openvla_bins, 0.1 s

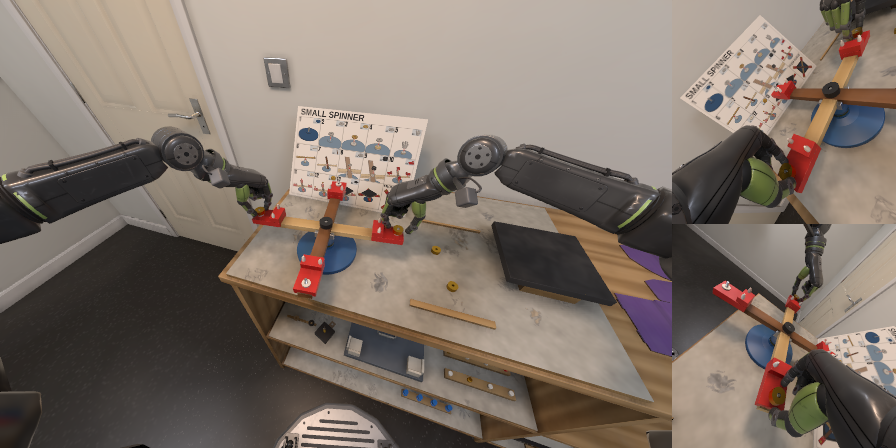R 150 6 539, 0 72 69, -93 -25 26, 20, tips 15 22 125, 15 71 125, 6 44 74, -10 40 66, -22 39 59. L -199 -38 582, 0 73 69, -69 49 -52, 8, tips 14 -32 124, 15 -65 125, 7 -44 64, -10 -41 57, -22 -41 52. Base. Head 3 44. Camera 510, 0 -72 -69

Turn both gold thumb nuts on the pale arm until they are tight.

128 128 128 128 106 107 53 128 128 128 128 128 128 128 128 128 128 128 128 128 128 128 128 128 128 128 154 153 0 128 128 128 128 128 128 128 128 128 128 128 128 128 128 128 128 128 128 128 128
